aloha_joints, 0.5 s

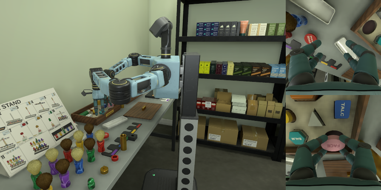R joints 97 26 -107 96 -85 75 -9, 463 -66 72, 0 0 -100, -22 -98 0, 25, tips 19 -20 130, 19 21 130, -19 24 131, -19 -25 131. L joints 81 64 -78 118 -91 95 -13, 419 241 135, 0 -1 -100, 39 -92 1, 56, tips 18 36 131, 19 -36 131, -19 -36 131, -19 36 131. Torso joints 696. Base. Camera -14 1208 553, 17 -94 -30, -98 -17 -1
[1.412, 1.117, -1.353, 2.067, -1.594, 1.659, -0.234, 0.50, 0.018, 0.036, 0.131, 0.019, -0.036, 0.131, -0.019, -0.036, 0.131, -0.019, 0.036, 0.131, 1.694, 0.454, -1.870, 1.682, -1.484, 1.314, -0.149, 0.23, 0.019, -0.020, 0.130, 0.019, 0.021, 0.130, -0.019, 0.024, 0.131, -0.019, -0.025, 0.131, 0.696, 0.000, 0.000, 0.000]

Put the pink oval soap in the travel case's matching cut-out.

[1.333, 1.484, -1.353, 2.204, -1.589, 1.565, -0.823, 0.51, 0.018, 0.036, 0.130, 0.019, -0.036, 0.131, -0.019, -0.036, 0.131, -0.019, 0.036, 0.131, 1.693, 0.453, -1.870, 1.679, -1.483, 1.315, -0.151, 0.10, 0.019, -0.013, 0.128, 0.019, 0.008, 0.126, -0.019, 0.008, 0.126, -0.019, -0.009, 0.126, 0.696, 0.000, 0.000, 0.000]
